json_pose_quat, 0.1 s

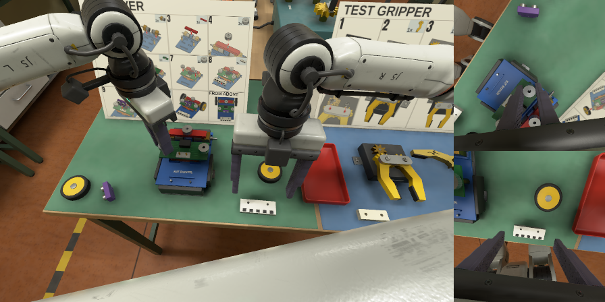R 297 -120 78, -16 5 -99, -29 -96 -1, 98. L 446 73 79, 0 0 -100, 85 52 0, 24. Base. Head -11 56. Camera 140 -14 471, 55 -11 -83, -20 -98 0
{"right": {"position": [0.297, -0.120, 0.078], "rotation": [0.015, -0.986, 0.146, 0.083], "gripper": 0.098}, "left": {"position": [0.446, 0.073, 0.079], "rotation": [0.001, -0.490, -0.872, 0.000], "gripper": 0.024}, "base": [0.000, 0.000, 0.000], "head": [-0.200, 0.977]}

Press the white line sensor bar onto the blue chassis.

{"left": {"rotation": [0.001, -0.473, -0.881, 0.000], "gripper": 0.034}}
